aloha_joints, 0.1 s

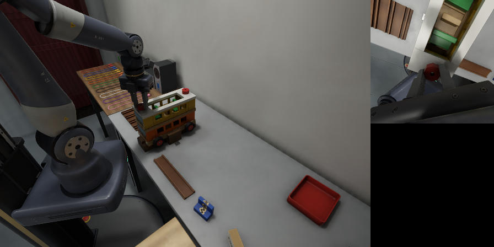R joints -45 3 113 0 63 -22, 256 199 217, 0 0 -100, 92 -39 0, 31. Torso joints 457. Base. Camera 337 -426 594, 12 78 -62, 99 -16 -2
[-0.791, 0.060, 1.974, -0.001, 1.107, -0.378, 0.28, 0.457, 0.000, 0.000, 0.000]

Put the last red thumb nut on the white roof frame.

[-0.790, 0.063, 1.975, -0.001, 1.104, 0.119, 0.20, 0.456, 0.000, 0.000, 0.000]
